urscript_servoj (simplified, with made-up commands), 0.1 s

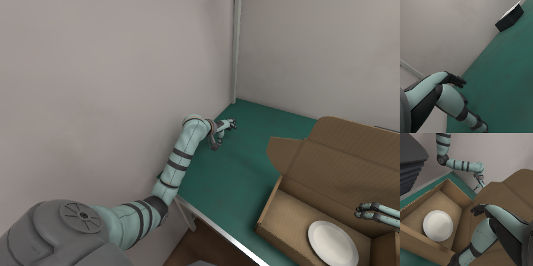R joints 98 94 -101 127 -67 32 129, 415 -205 904, 3 10 -99, 30 95 10, 81, tips 13 -26 93, 18 104 94, 3 105 95. L joints 30 15 9 108 50 -85 16, 588 242 845, 31 -10 -95, -91 25 -33, 81, tips 12 10 103, 18 -89 104, 3 -89 105. Torso joints 189. Base. Head 34 35. Camera 168 49 1312, 56 46 -69, 54 -83 -11
right: servoj([1.7082, 1.6373, -1.7649, 2.2232, -1.1613, 0.5648, 2.2530])
right: rq_move(0)
right: set_thumb([0.013, -0.026, 0.093])
right: set_index([0.018, 0.104, 0.094])
right: set_middle([0.003, 0.105, 0.095])
left: servoj([0.5153, 0.2630, 0.1634, 1.8922, 0.8765, -1.4922, 0.2743])
left: rq_move(0)
left: set_thumb([0.012, 0.010, 0.103])
left: set_index([0.018, -0.089, 0.104])
left: set_middle([0.003, -0.089, 0.105])
set_torso([0.189])
set_base([0.000, 0.000, 0.0000])
set_head([0.5855, 0.6035])

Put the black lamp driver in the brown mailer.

right: servoj([1.7085, 1.6370, -1.7659, 2.2242, -1.1628, 0.5648, 2.2544])
right: rq_move(1)
right: set_index([0.018, 0.105, 0.094])
left: servoj([0.7004, 0.2740, 0.1734, 1.6581, 0.7767, -1.5626, 0.3678])
left: set_thumb([0.012, 0.010, 0.104])
left: set_index([0.018, -0.090, 0.104])
left: set_middle([0.003, -0.090, 0.105])
set_head([0.5841, 0.6034])
